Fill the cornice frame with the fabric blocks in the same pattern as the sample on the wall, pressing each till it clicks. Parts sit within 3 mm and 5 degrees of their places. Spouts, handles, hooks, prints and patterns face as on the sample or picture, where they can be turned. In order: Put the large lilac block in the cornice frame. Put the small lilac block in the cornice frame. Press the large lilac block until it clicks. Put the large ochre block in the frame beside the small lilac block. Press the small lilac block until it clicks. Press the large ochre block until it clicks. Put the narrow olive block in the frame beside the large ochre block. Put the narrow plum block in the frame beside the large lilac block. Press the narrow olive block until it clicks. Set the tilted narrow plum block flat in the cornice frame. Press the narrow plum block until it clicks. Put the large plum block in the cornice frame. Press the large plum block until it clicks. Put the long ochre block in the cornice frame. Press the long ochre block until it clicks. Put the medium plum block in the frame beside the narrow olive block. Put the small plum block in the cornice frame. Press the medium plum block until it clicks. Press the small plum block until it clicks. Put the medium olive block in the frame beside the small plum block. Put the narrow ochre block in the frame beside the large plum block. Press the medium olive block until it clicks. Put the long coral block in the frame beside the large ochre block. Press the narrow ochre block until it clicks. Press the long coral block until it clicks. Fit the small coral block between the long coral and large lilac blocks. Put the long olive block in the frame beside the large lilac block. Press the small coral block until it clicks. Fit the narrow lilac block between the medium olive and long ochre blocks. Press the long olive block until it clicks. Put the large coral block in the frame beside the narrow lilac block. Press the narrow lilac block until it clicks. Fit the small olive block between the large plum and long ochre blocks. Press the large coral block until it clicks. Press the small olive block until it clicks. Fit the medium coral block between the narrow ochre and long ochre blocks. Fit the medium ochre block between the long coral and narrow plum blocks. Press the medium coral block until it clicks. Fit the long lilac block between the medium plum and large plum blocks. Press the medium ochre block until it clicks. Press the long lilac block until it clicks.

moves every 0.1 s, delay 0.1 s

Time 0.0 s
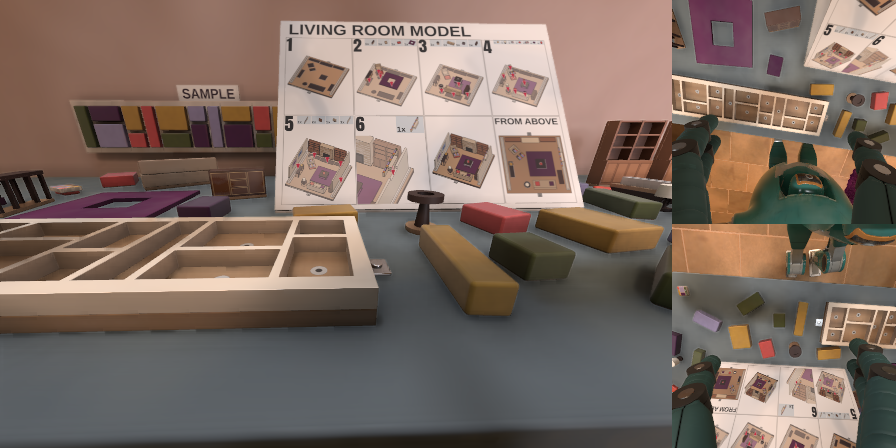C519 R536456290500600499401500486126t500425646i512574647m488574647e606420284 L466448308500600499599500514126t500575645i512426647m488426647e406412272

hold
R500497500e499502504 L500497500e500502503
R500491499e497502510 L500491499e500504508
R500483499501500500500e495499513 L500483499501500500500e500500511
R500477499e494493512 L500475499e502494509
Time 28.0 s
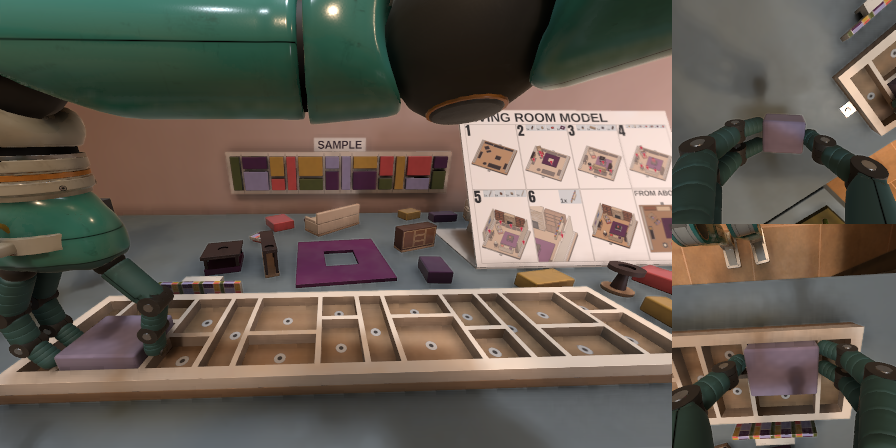C519 R444545295499600499400499499072t500453645i512542647m488542647e519485291 L398531320500600500572500431036t500526646i512473646m488473646e377452252

R500489506501500499500t500498500i500504500m500504500
R501496511501500500500
R501500509t500501500i500502500
hold
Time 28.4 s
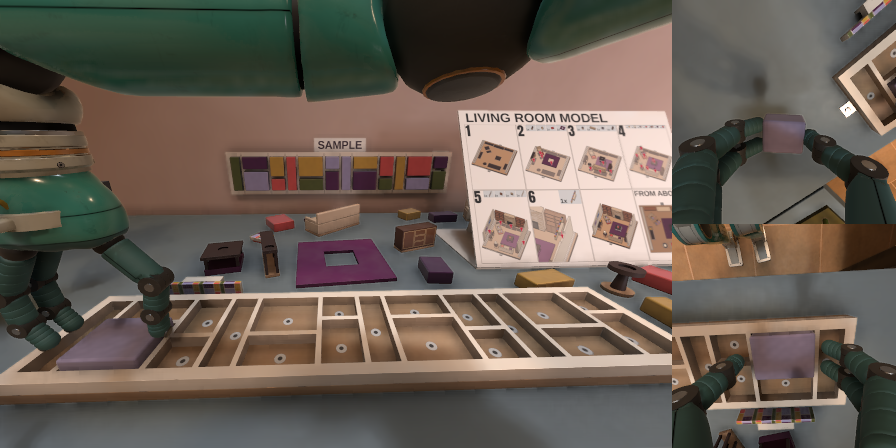C519 R444541297500600500400500499079t500450645i512546647m488546647e518481292 L398531320500600500572500431036t500526646i512473646m488473646e377452252

hold
hold
Rt500509500i500492500m500492500
R500501500t500513500i500488500m500489500
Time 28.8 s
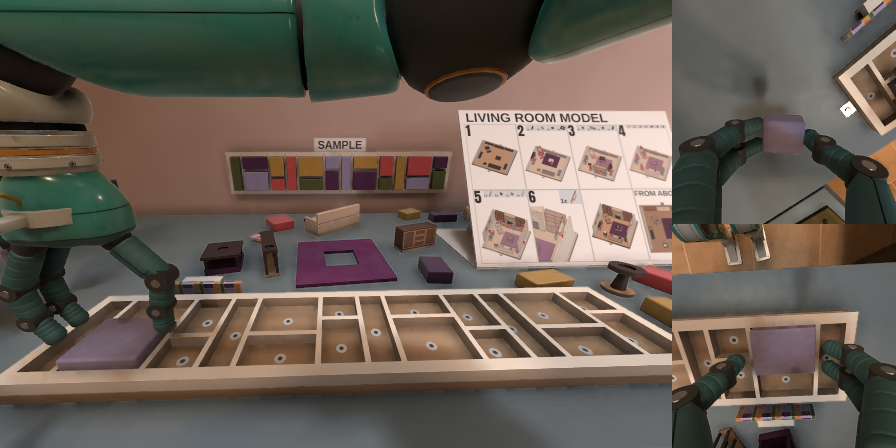C519 R444541298500600500400500499078t500451645i512547647m488547647e519481292 L398531320500600500572500431036t500526646i512473646m488473646e377452252

R500502500i500488500m500489500
R500502500t500511500i500489500m500489500
R500502500t500504499i500497499m500496499
R500502500t500502500i500497500m500497500
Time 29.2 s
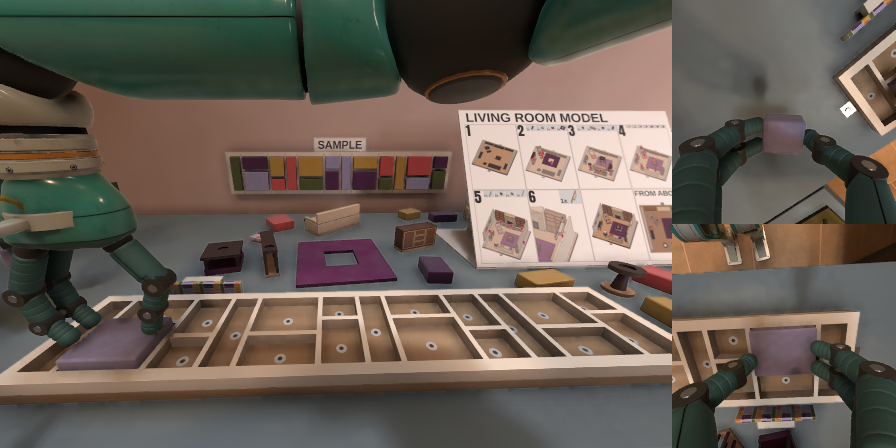C519 R444542298500600500400500499051t500465646i512533647m488534647e519482292 L398531320500600500572500431036t500526646i512473646m488473646e377452252

R500506500t500503500i500497500m500497500
R500510500t500509499i500492499m500493499
R501512500t500502500i500498500m500498500
R501515499t500506499i500496500m500496500 L500501501
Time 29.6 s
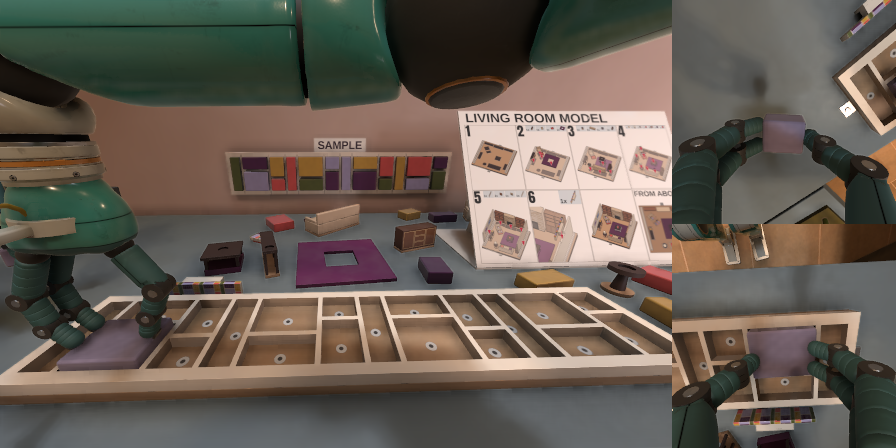C519 R444543299499600500400499499048t500466645i512531646m488531646e518483292 L398531320500600500572500431036t500526646i512473646m488473646e377452252

Rm500497500
hold
hold
hold
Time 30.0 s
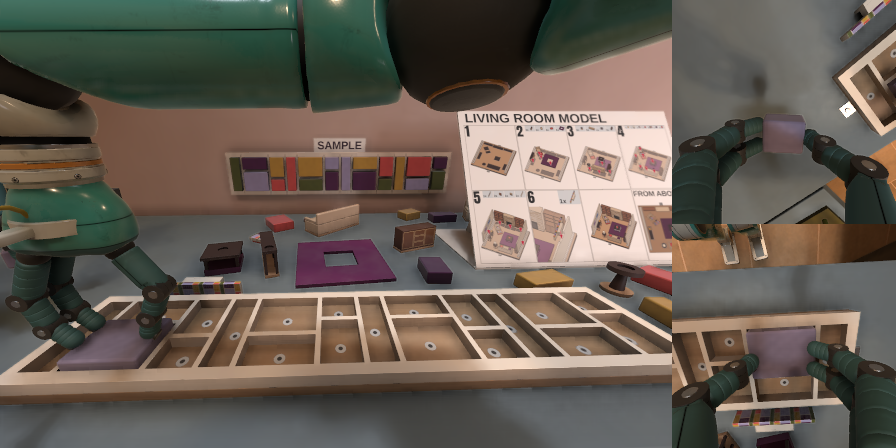C519 R444543299498600500400498499048t500466645i512531645m488531646e518483292 L398531321500600500572500431036t500526646i512473646m488473646e377452252

R506491500500503499500t500506499
R513471501500507500500t500501500i500502501m500502501 L502499501500499500500
R530464505500514501500t500489501i500512501m500512501 L518498499500496500500
R549474506499521500500t500482501i500518501m500518501e547491521 L536498497500493500500
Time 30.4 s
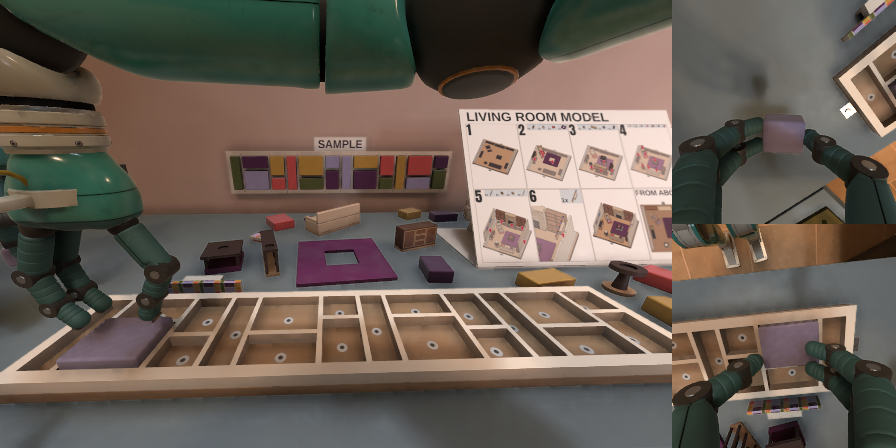C520 R448535299498600500400498506044t500469645i512530646m488530646e522481294 L399531320500600500574500432036t500526646i512473646m488473646e377452252

R560488507499524500500t500484500i500515500m500515500 L552500497500490500500
R561495508499524500500 L559500497500487500500
R562500508499525499500t500496500 L563502496499487500500e520497523
R562500508499525499500 L563501495500487499500e525495526
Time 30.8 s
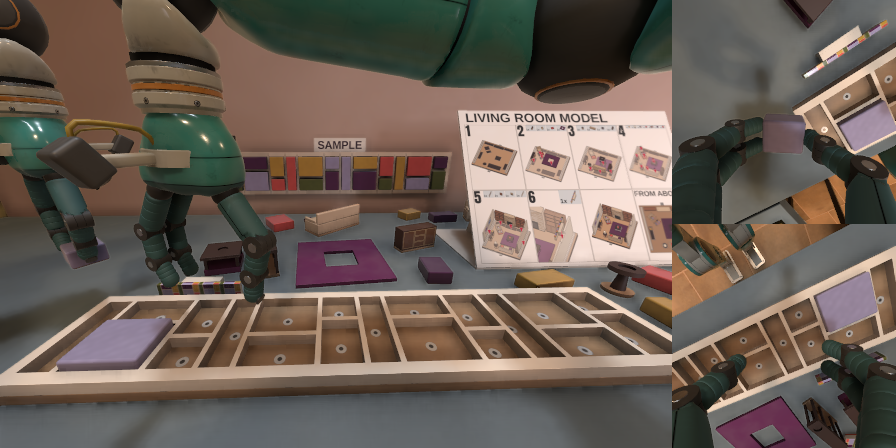C519 R473530302498600500408498540078t500452645i512547647m488546647e545480302 L421531319499600500583500445036t500526646i512473646m488473646e382451258

R562500507499524499500m500501500 L564500495500486499500e528495526
R562500507499524500500 L564500496500486499500e532497527
R561501508499524500500 L564501496500486499500
R561501508498524499500 L563502495499486500500
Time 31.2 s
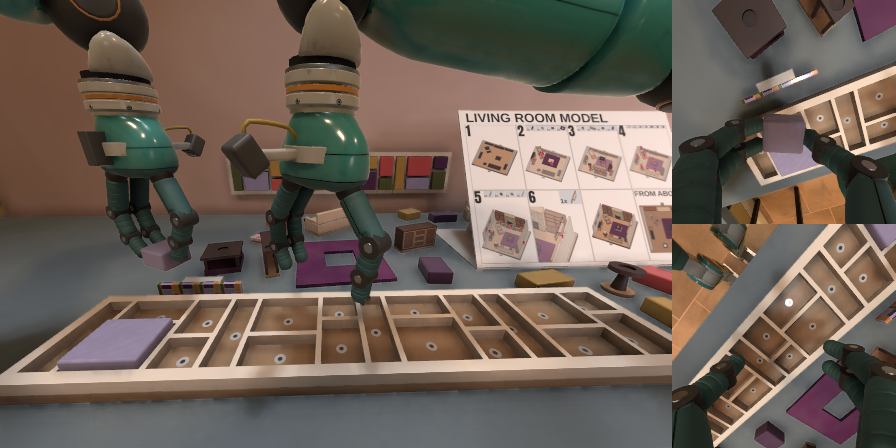C519 R500530305498600501429498570079t500451646i512548647m488547647e572482302 L449531317500600500593500462036t500526646i512473646m488473646e394449269

R562500508499524499500 L563501495499486500500
R562500508499524499500 L563500496500486499500
R562501507499524500500e555488473 L563500496500487499500e548499520
R562501507500524500500 L561501496500487499500
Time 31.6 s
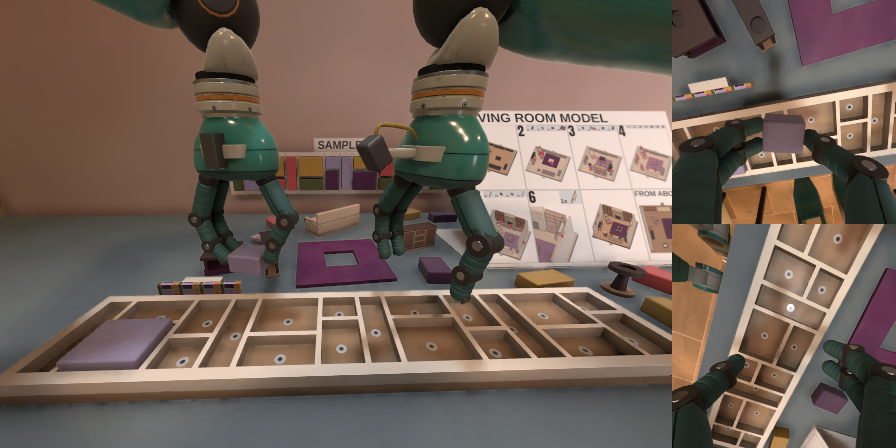C519 R527530308499600500459500591079t500451646i512548647m488547647e597481293 L476531315500600500598500482036t500526646i512473646m488473646e412450280

R562500508500524499500 L554505496500488500500
R562500508499524499500 L545510497500490500500
R562501508499524500500 L530516498500492499500
R562501508500524500500 L516518499500494499500
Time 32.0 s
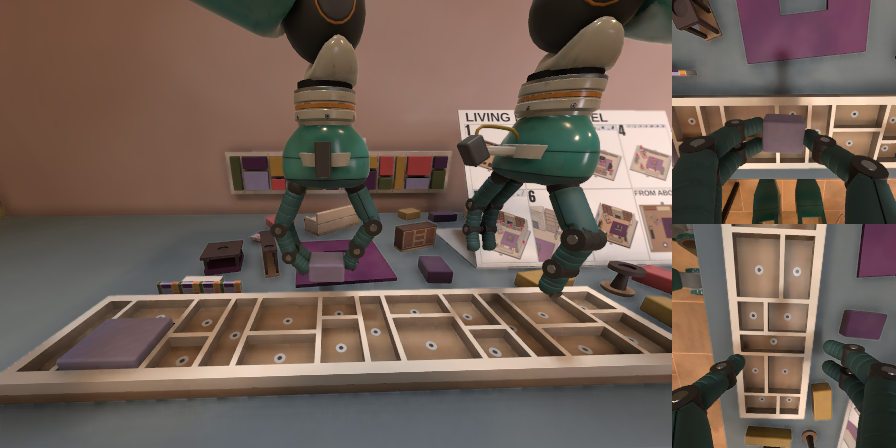C519 R554530311499600499494500600079t500451646i512548647m488547647e618474278 L498534313500600500600500498036t500526646i512473646m488473646e432451286

R562500507500524499500 L506512499
R562500507500524499500 L502504500
R562500508500524499500
R562500508500524499500
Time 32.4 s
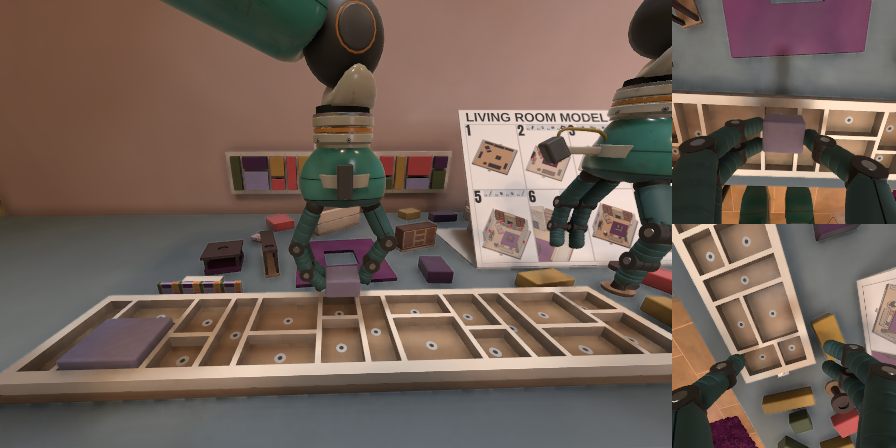C519 R581530314499600500530500595079t500451646i512548647m488547647e631464261 L501538313500600500600500502036t500526646i512473646m488473646e436454287

R562501507500524500500
R563501507500524500500
R563500507500524499500
R562500507499524499500
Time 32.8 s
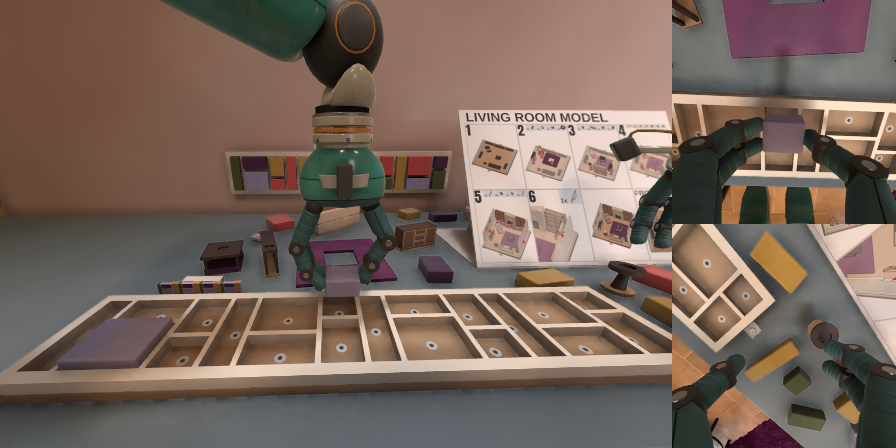C519 R608530317499600500562501578079t500451646i512548647m488547647e634455250 L501538313500600500600500502036t500526646i512473646m488473646e436454287

R562501507500524499500 Lt500484495i500511497m500511497
R562501507500524499500
R562501506500524499500
R559502506500524499500
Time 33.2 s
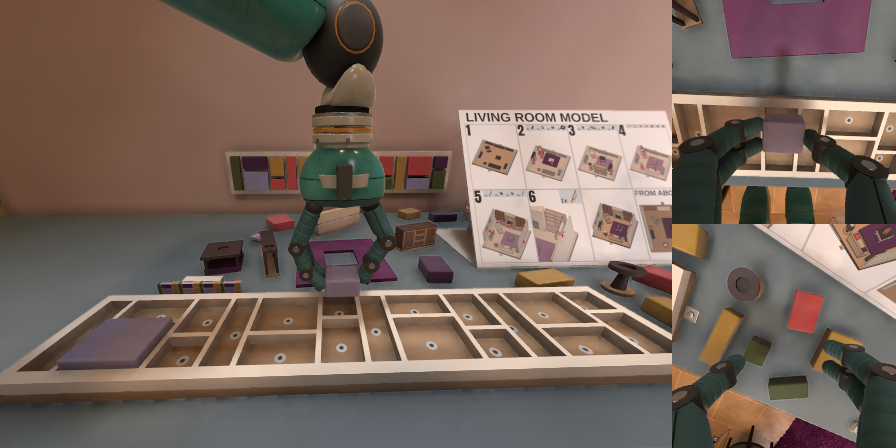C519 R635530320499600500586501551079t500451646i512548647m488547647e635453248 L501538313500600500600500502036t500526646i512473646m488473646e436454287

R551508506500521499500e498512511
R541513505500517499500e498515513
R526517504500513499500
R514519501500510499500 L500500500
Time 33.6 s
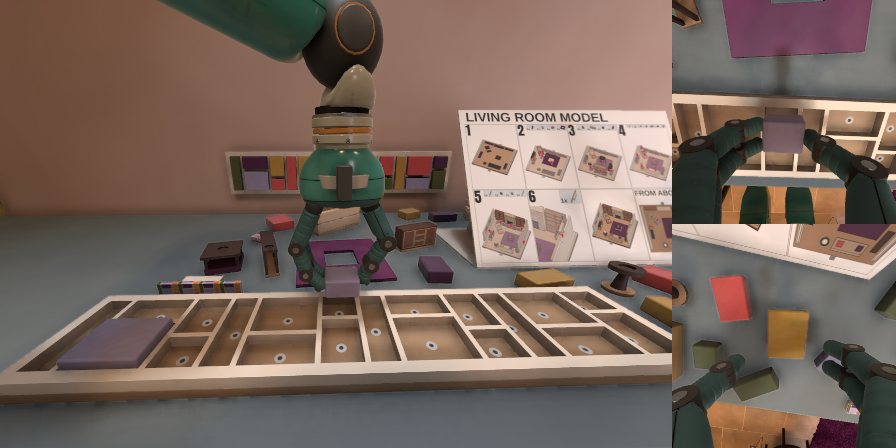C520 R655534322499600500597501524079t500451646i512548647m488547647e635459252 L501538313500600500600500502036t500526646i512473646m488473646e436455287

R505514500500505499500
R501504500
hold
hold
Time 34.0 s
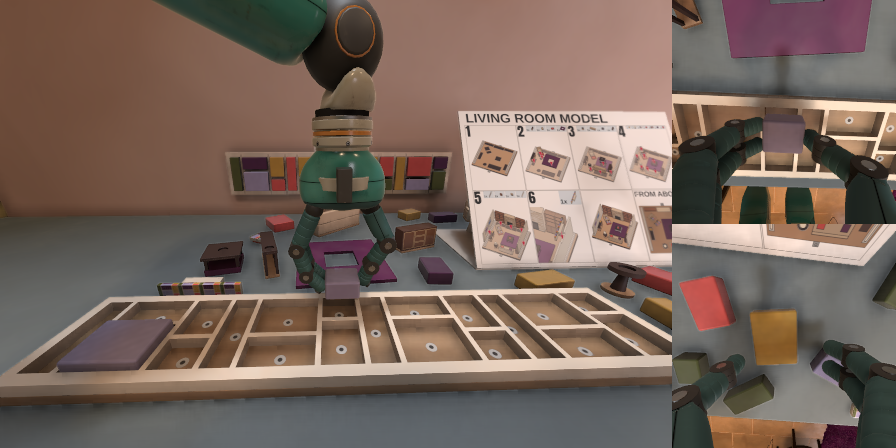C519 R657539322500600500599500517079t500451646i512548647m488547647e634463254 L501539313500600500600500502036t500526646i512473646m488473646e436455286

R494511504t500504500i500496500m500496500 L499504500500499501500
R489522507501501499500t500505500i500495500m500495500 L497509500500499502500
R491524505i500495500 L498514500
R497517502500500500500t500503500i500495500m500495500 L499514500
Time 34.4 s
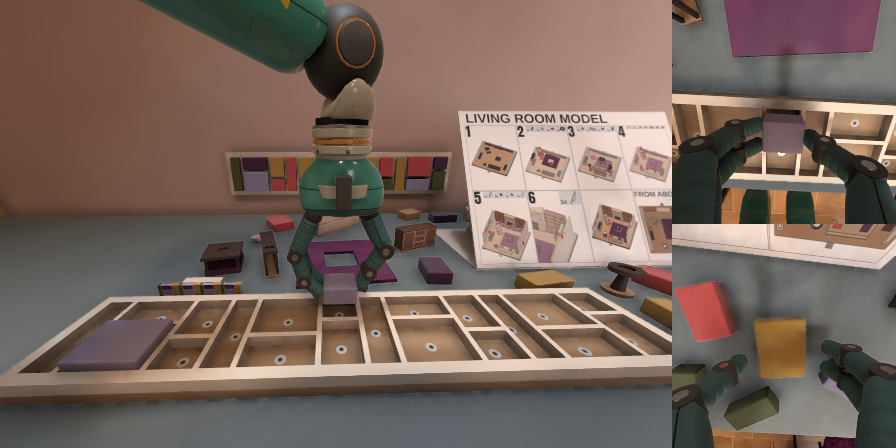C519 R654545324501600500599499516072t500455646i512544647m488544647e634465255 L500541313499600500600501503036t500526646i512473646m488473646e437456287

R500510500t500502500i500495500m500495500 L500513499
R500505500t500504500i500495500m500495500 L500510499
R501502500t500505500i500495500m500495500 L500506500
Ri500495500m500495500
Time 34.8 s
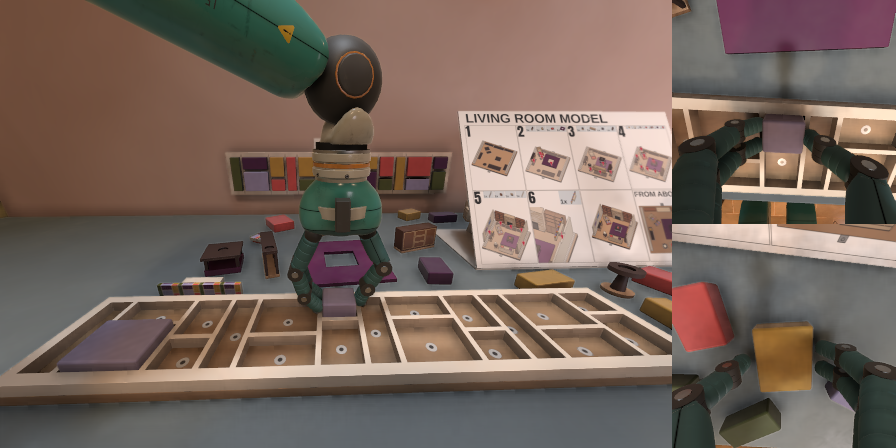C519 R654549324500600500599500517064t500458646i512539647m488539647e634468256 L500546313499600500600501503036t500526646i512473646m488473646e437459287

Rt500505500i500495500m500495500
Rt500505500i500495500m500495500
Rt500505500i500495500m500495500
Rt500502500i500499500m500499500 L500500500t500490498i500507499m500507499
Rt500508499i500495499m500495499 Lt500498500i500501500m500501500
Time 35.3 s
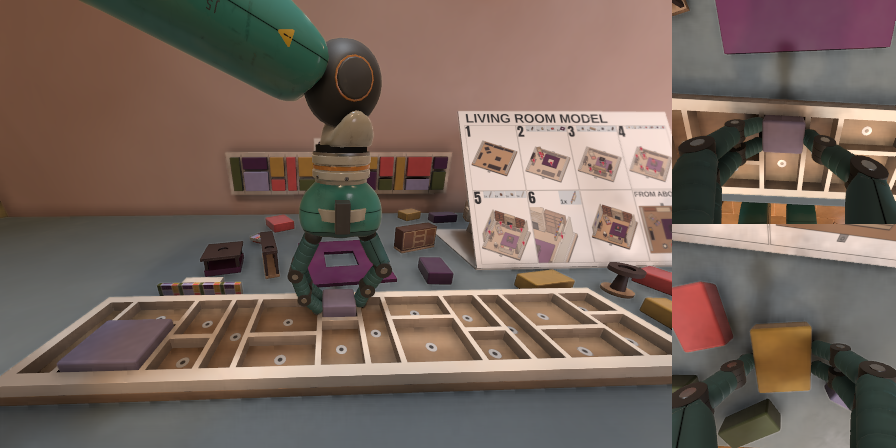C519 R654549324500600500599500517054t500463646i512534647m488534647e634468256 L500547313499600500600501503036t500526646i512473646m488473646e437459287

Rt500514497i500490498m500490498 Lt500501500i500499500m500499500
Rt500517496i500488497m500488497 Lt500502500i500498500m500497500
L500497500t500503500i500496500m500496500
Rt500516497i500487498m500487498 L499490500
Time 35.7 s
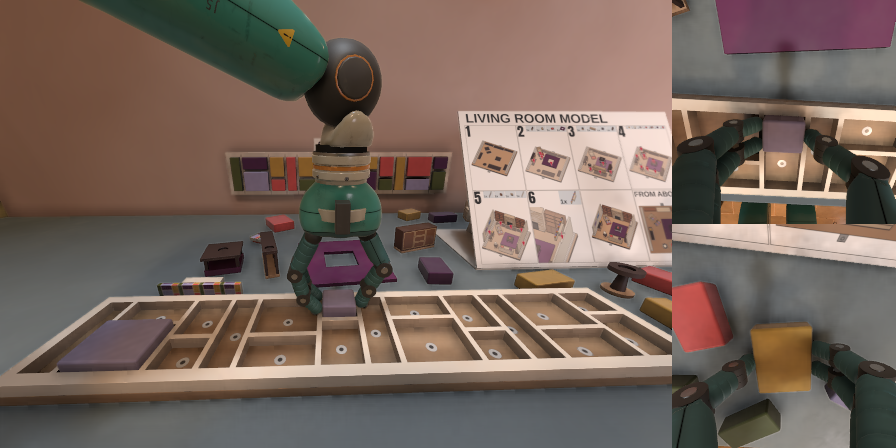C519 R654549324500600500599500517052t500464645i512533646m488533646e634468256 L500547313499600500600501503041t500529646i512471646m488471646e437459287

L499487500500500499500t500504500i500498500m500499500
L500492499i500501500
Li500501500
hold
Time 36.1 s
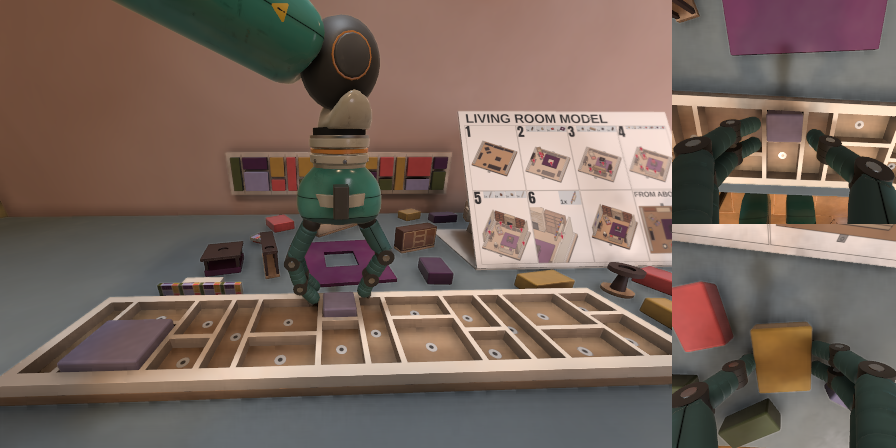C519 R654549324500600500599500517052t500464645i512533647m488533647e634468256 L500543313499600500600501503046t500532646i512469646m488469646e436457287

Li500499500
Lt500492499i500506500m500506500
Lt500487499i500512500m500512500
L500501500t500487499m500512500
L500502500t500489500i500512500m500512500
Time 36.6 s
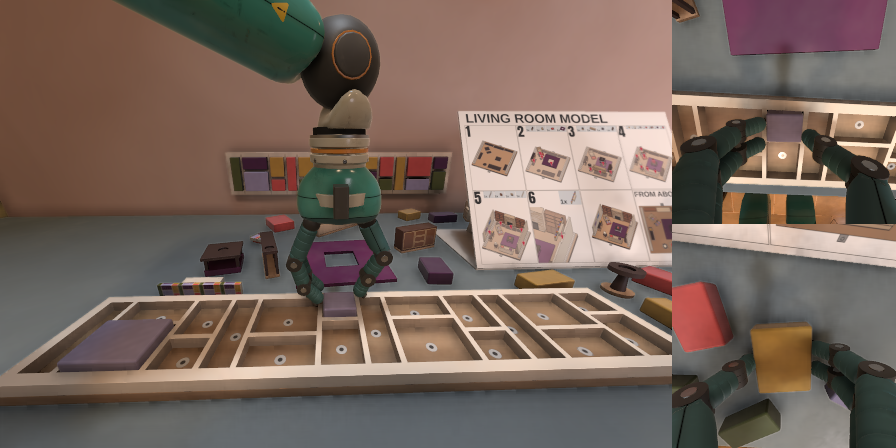C519 R654549324500600500599500517052t500464645i512533647m488533647e634468256 L500543313499600500600501503031t500524645i512476647m488476647e436457287

L500502500t500497499i500502499m500502499
L500502500t500499500i500501500m500501500
L500504500t500498500i500501500m500501500
L500508500t500492498i500506499m500506499
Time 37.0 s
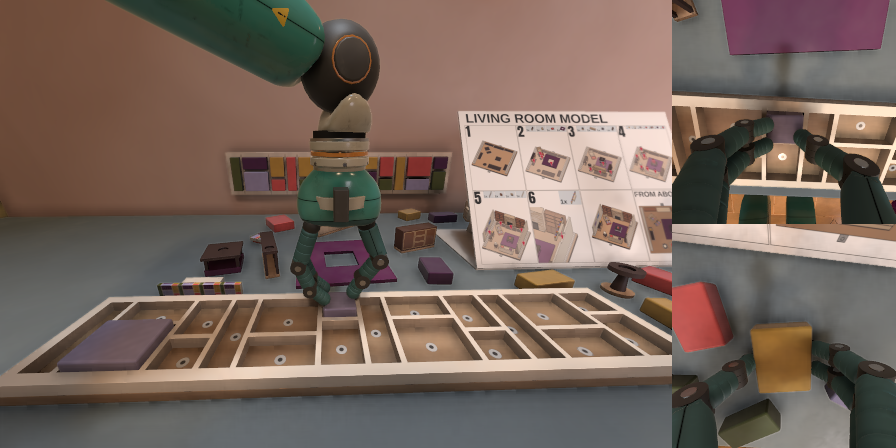C519 R654549324500600500599500517052t500464645i512533647m488533647e634468256 L500544313499600500600501503020t500518645i512482646m488482646e436457287

L500511500t500489496i500509497m500509497
L499514500500500500500t500494498i500505499m500504499
L497515500t500497499i500501500
Lm500498502
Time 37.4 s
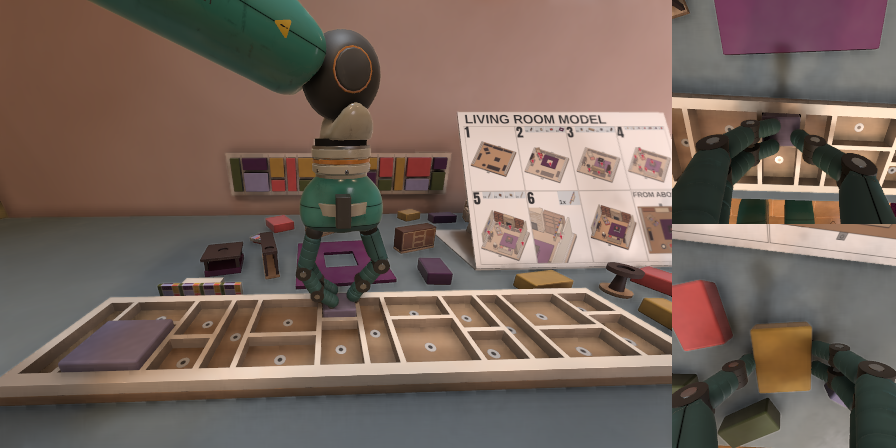C519 R654549324500600500599500517052t500464645i512533647m488533647e633469256 L501545313500600500600500503010t500515644i512488644m488488644e436459287

hold
hold
hold
R498482501500499500500 L496493500500497501500t500498500i500496502m500496502
R494465501500498500500 L492474499500493501500t500506501i500489503m500489503
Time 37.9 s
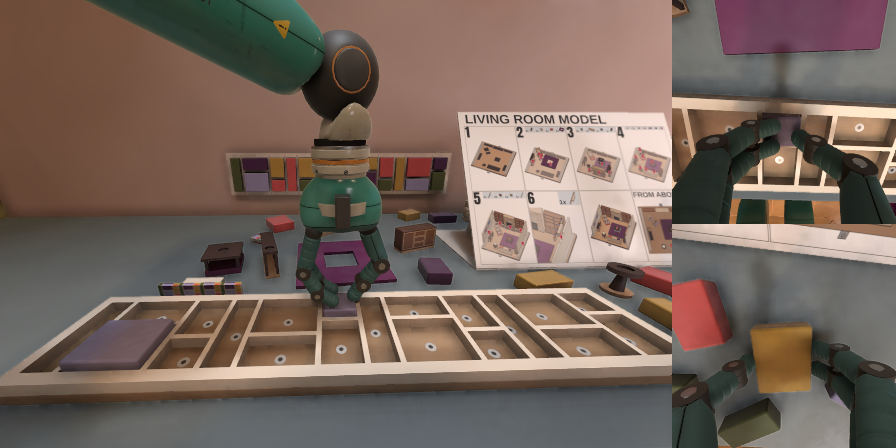C519 R654549324500600500599500517052t500464645i512533647m488533647e633469257 L501545313501600500600499503010t500516644i512489643m488489643e436459287

R479457500501493500500 L479465499501486500500t500516501i500480502m500480502
R461463496500488500500 L465472496500478500500t500522501i500478501m500478501e467474490
R448476495500486500500 L452484495499472500500e459479487
R441488496500486501500 L444492495499469500500e452484482
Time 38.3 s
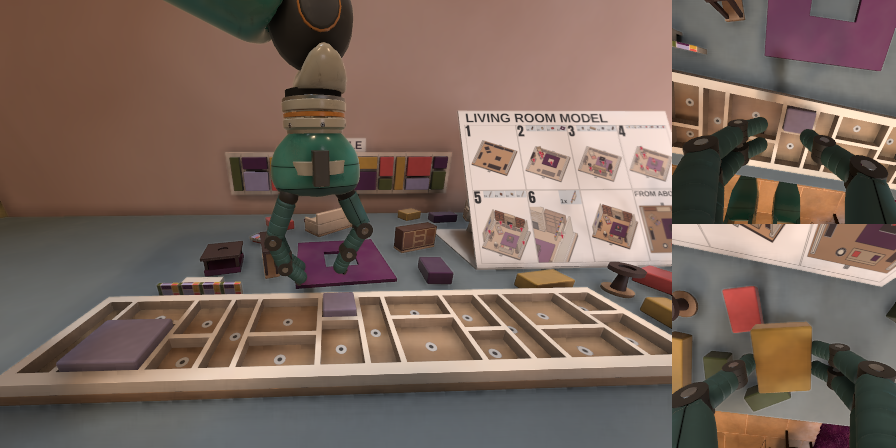C519 R645533323501600501596499527052t500464645i512533647m488533647e635458251 L492534312500600501597500524040t500529645i512472647m488472647e427450285

R438495496500486501500 L441496495500468500500e452488479
R437499495500486501500 L441499495500468500500e455491477
R436502494499486501500 L441500494499468500500e457494475
R437500495499486501500 L441499495499469500500e459495472
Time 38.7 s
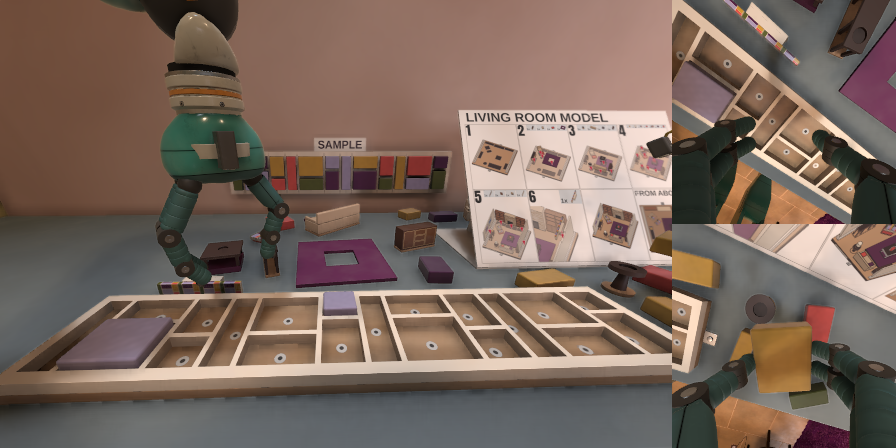C519 R619530321501600501589499546052t500464645i512533647m488533647e635454250 L467531310500600501576499565057t500538645i512463646m488463646e407444276

R437500495500485501500 L440500495499469500500e461497470
R437500495500485501500 L440500495500468500500e464497468
R437501494500486500500 L440501494500468500500e467498467
R438500495500486500500 L441499496500469500500
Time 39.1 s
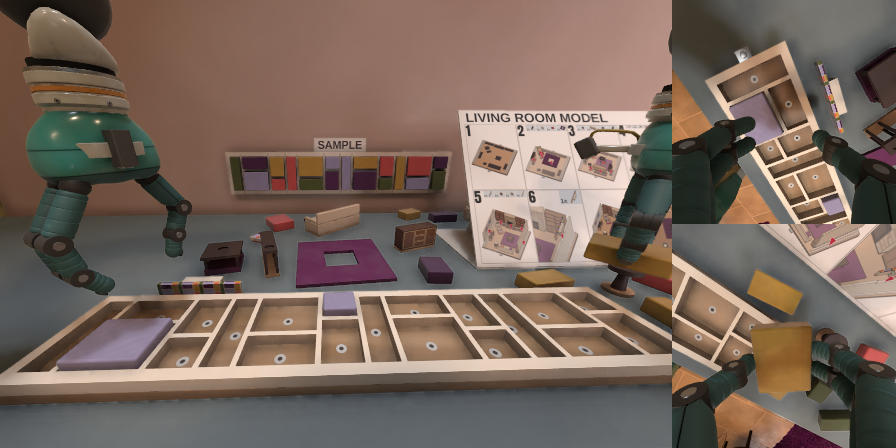C519 R595530319500600501578499562052t500464645i512533647m488533647e632460257 L445531308500600500543499590057t500538645i512463646m488463646e390442263

R438501494499486501500e480520534 L442499495499469500500
R437500494499486501500 L443499495499469501500
R437500495500486500500 L449500496500473501500
R437500495500486500500 L458501496500478500500
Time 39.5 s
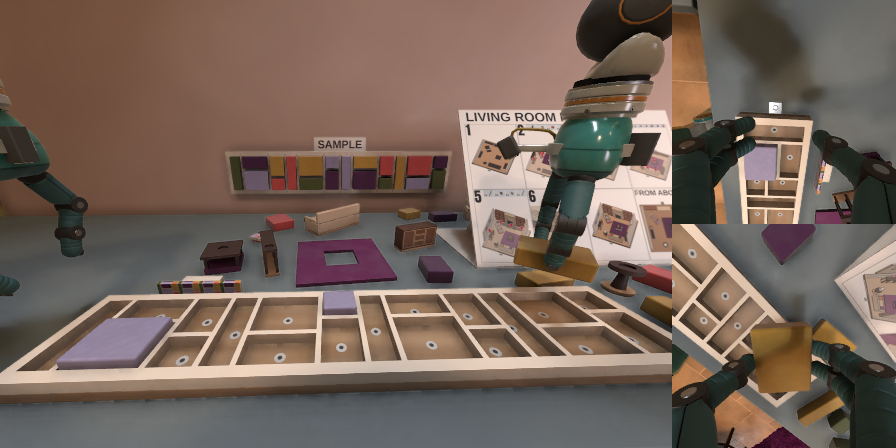C519 R565530317500600500561500579052t500464645i512533647m488533647e624469272 L416530306500600500491500600057t500538645i512463646m488463646e378442249

R437500494500485501500 L467500497500483500500
R438500494500485501500 L475499498500487500500
R438500494500486500500e451511532 L487500499500492501500
R438500494500486500500e447507530 L496501500
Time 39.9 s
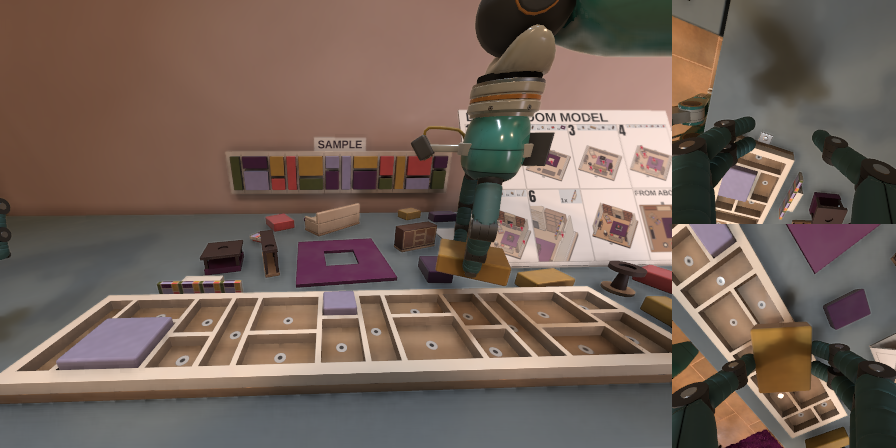C519 R538530315500600501542500591052t500464645i512533647m488533647e607478288 L401530304500600500464500593057t500538645i512463646m488463646e373443241

R438500494500486500500
R438502494500486500500 L500501500
R438499494501486501500
R440501494501486501500
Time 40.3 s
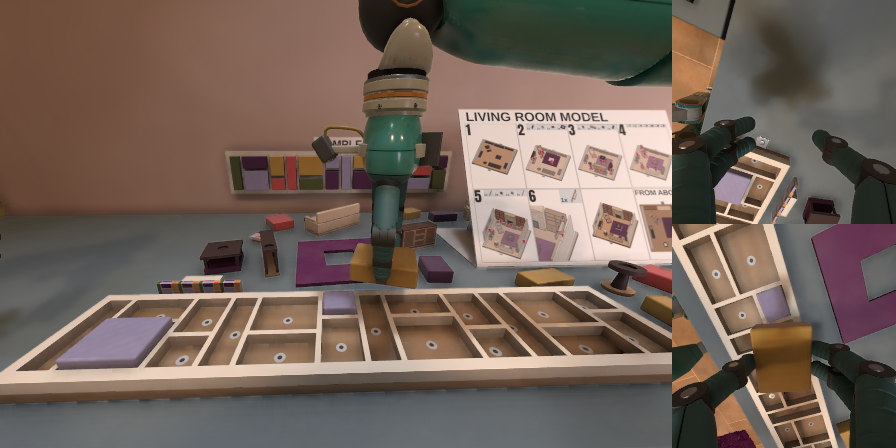C519 R511530312500600500522500597052t500464645i512533647m488533647e583481299 L400530304499600500461499592057t500538645i512463646m488463646e373443241

R448505495500487500500
R458510496500489500500
R472515498501492500500
R484517498501494501500
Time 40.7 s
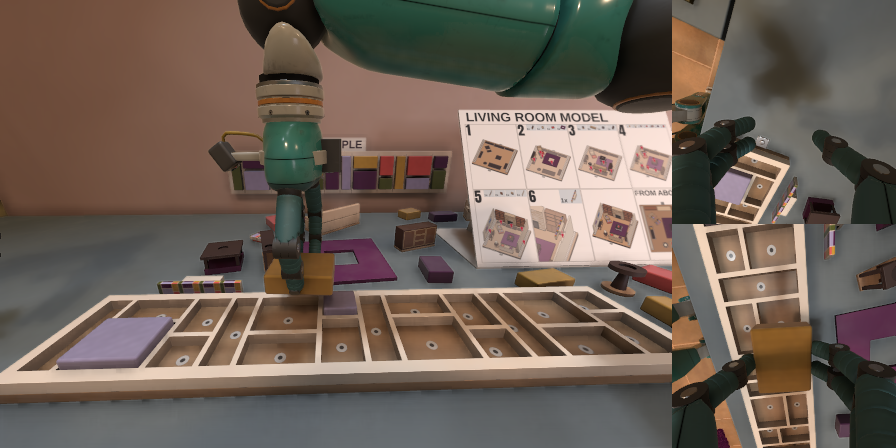C519 R488532310501600500504500600052t500464645i512533647m488533647e562482303 L400530304499600500462499592057t500538645i512463646m488463646e373443241

R493511499500497501500
hold
hold
hold
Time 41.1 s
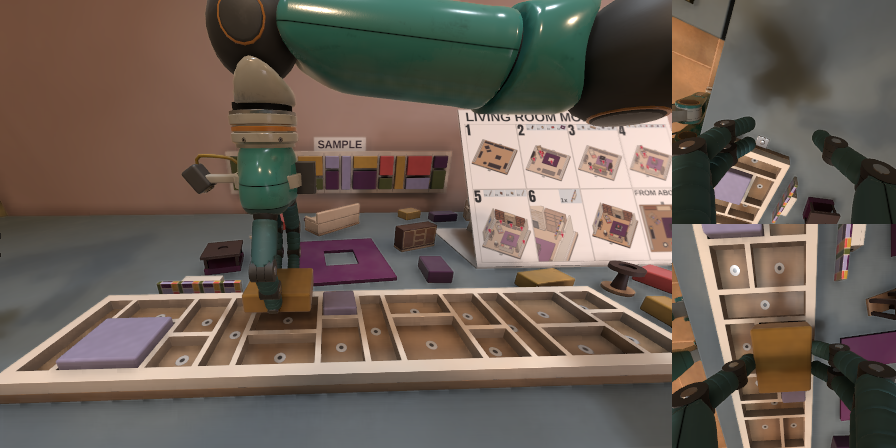C519 R484537310500600501498499600052t500464645i512533647m488533647e558485302 L400530304499600500462499592057t500538645i512463646m488463646e373443241

R503504500
R504508501499500500500
R503512501
R501514500
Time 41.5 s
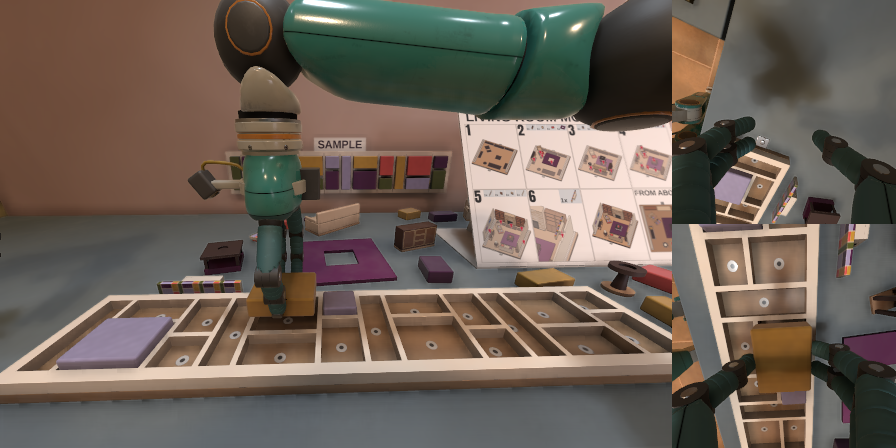C519 R485539310500600500498500600052t500464645i512533647m488533647e559486302 L400530304499600500462499592057t500538645i512463646m488463646e373443241

R500514500
R500512500
R500507500
hold
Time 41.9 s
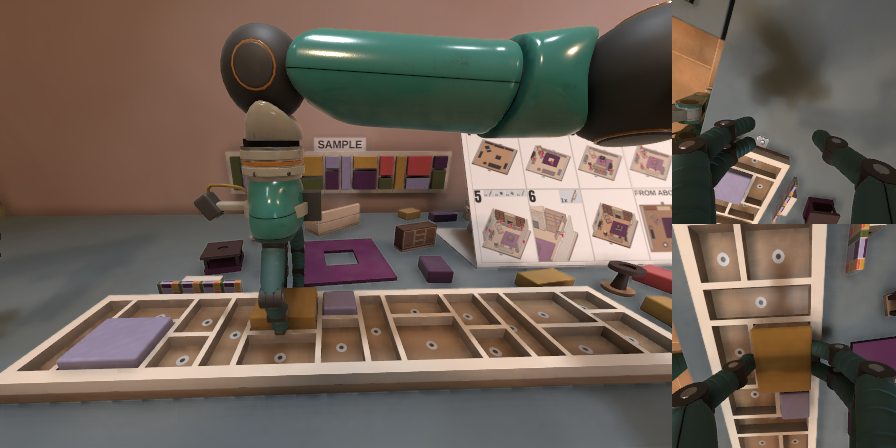C519 R485544310500600500498500600052t500464645i512533647m488533647e559489301 L400530304499600500462499592057t500538645i512463646m488463646e373443241

R500500500
hold
Rt500512498i500490498m500490498
R500501500t500504500i500497500m500497500e501497500
Rt500499500i500501500m500501500
R500500500t500498500i500502500m500502500
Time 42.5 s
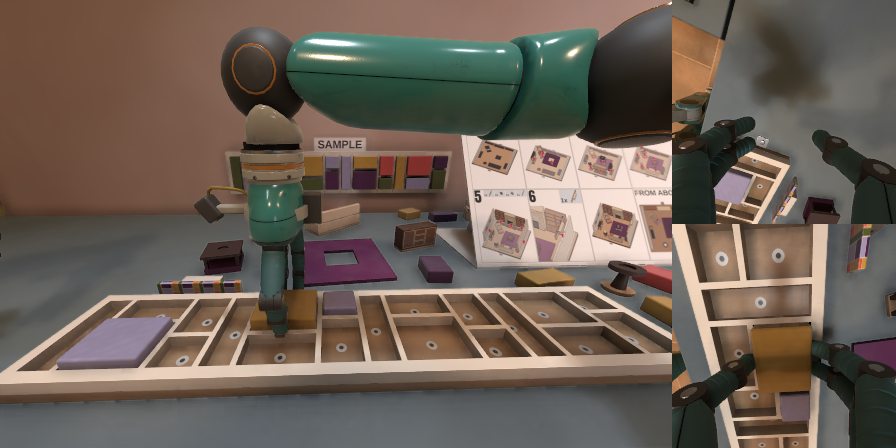C519 R485545310500600500498500600053t500464646i512534647m488533647e559489301 L400530304499600500462499592057t500538645i512463646m488463646e373443241

R500498500t500497500i500503500m500503500
R501492500t500497500i500504500m500504500
R501487500
R501490499t500499500i500503500m500503500
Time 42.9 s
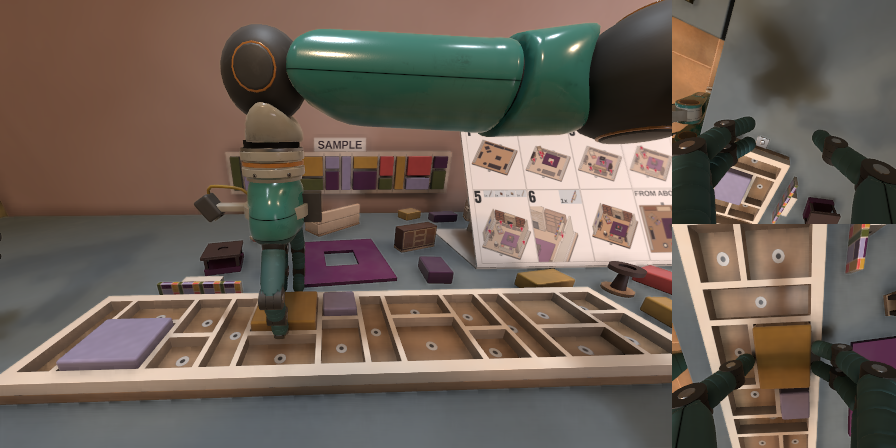C519 R485543310500600500498500600059t500461646i512537647m488536647e559488302 L400531304499600500462499592057t500538645i512463646m488463646e373443241

R500496499
hold
hold
R500501500t500504500i500496500m500496500
Rt500512500i500488500m500488500
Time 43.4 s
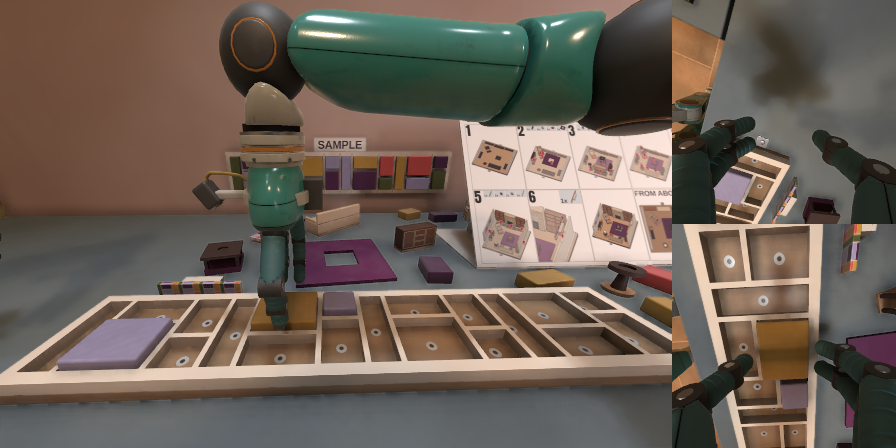C519 R485541310500600500498500600062t500460646i512539647m488539647e559487302 L400530304499600500462499592057t500538645i512463646m488463646e373443241

R500502500t500512500i500488500m500488500
Rt500512500i500488500m500488500
R500502500t500503499i500497499m500497499
R500503500t500508498i500494499m500494499
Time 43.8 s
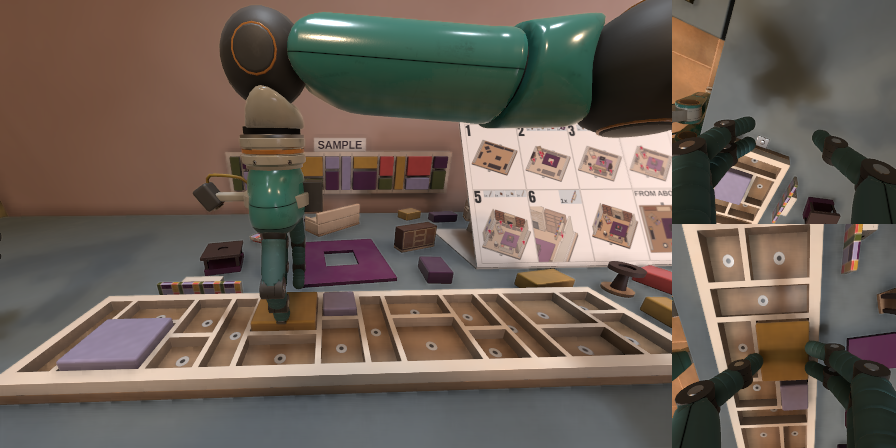C519 R485541310500600500498500600039t500471646i512528647m488528647e559487302 L400530304499600500462499592057t500538645i512463646m488463646e373443241

R500507500t500502500i500498500m500498500
R500510500t500507498i500494499m500494499
R500513500t500506499i500496499m500496499
R501514500t500505499i500497500
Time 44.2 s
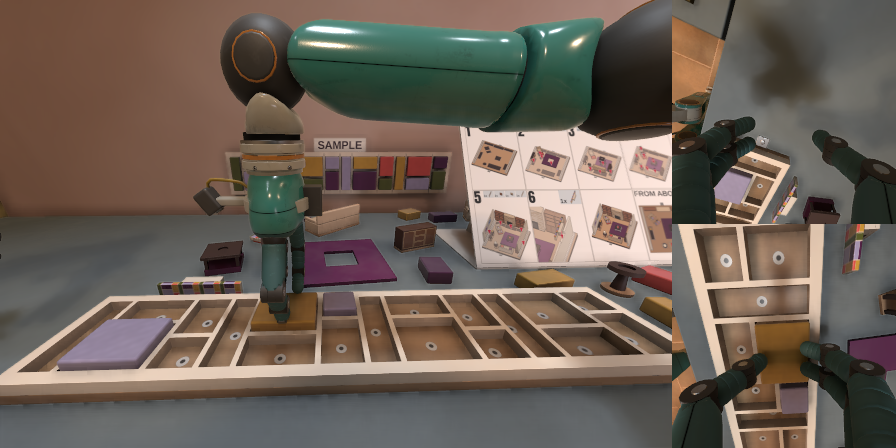C519 R485543310500600500498500600032t500474645i512524646m488524646e559488302 L400530304499600501462499592057t500538645i512463646m488463646e373443241

R501514500m500498500
R501514500
hold
hold
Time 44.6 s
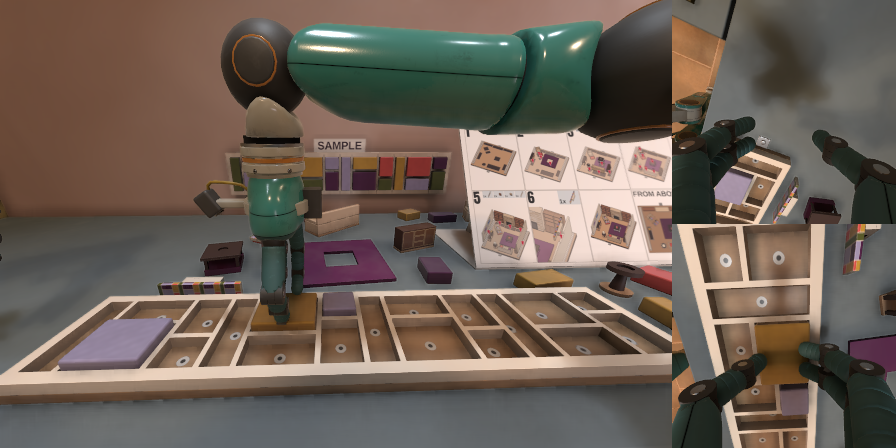C519 R485543310499600501498499600031t500474645i512523645m488522645e559488302 L400531304499600500462499592057t500538645i512463646m488463646e373444241

R504493500500501499500i500499501m500499501 L500499503500495499500
R509474499500501500500t500497501i500507502m500507502 L500500504500489499500
R524465499500502501500t500478502i500522502m500522502 L499499504500486499500
R541471496500503500500t500467501i500532501m500532501e540483500 L500499502500487499500
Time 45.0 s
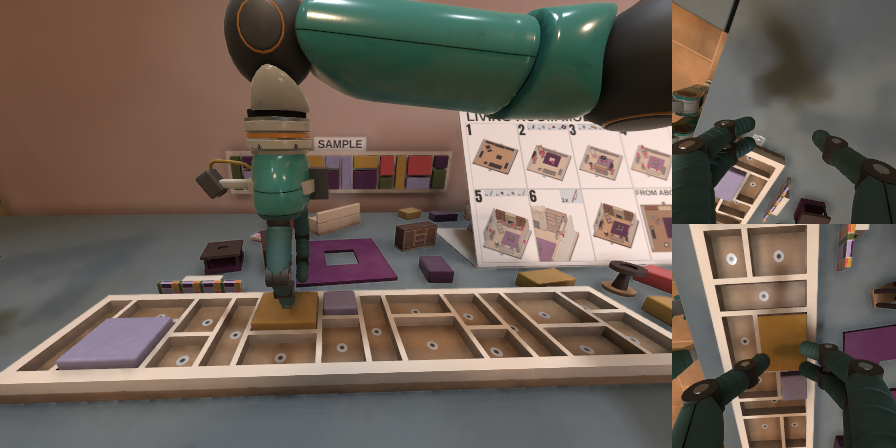C520 R488536310499600501499499600033t500475645i512525647m488525646e561486302 L400531305500600500452500588057t500538645i512463646m488463646e373443241

R552484494500503500500t500472499i500527499m500527499e550489495 L501500501500492500500e503497503
R555493494499503500500t500484499m500516499e553493490
R556498494499503499500
R556499494499503499500t500498500
